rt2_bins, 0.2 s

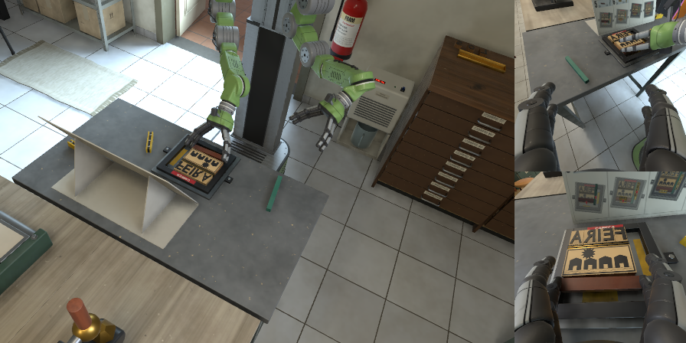R 695 111 47, 80 3 -60, -1 -100 -7, 126, tips 18 -74 147, 18 74 147, -18 69 148, -18 -70 148. L 504 394 138, 69 -40 -60, -50 -87 0, 126, tips 18 74 147, 18 -74 147, -18 -76 146, -18 76 146. Base. Camera 1519 562 1007, -64 -20 -74, -44 89 14

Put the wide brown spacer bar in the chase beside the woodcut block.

0 131 130 126 128 128 128 0 128 128 128 128 128 128 128 128 128 128 128 128 128 128 128 128 128 128 0 128 128 128 128 128 128 128 128 128 128 128 128 128 128 128
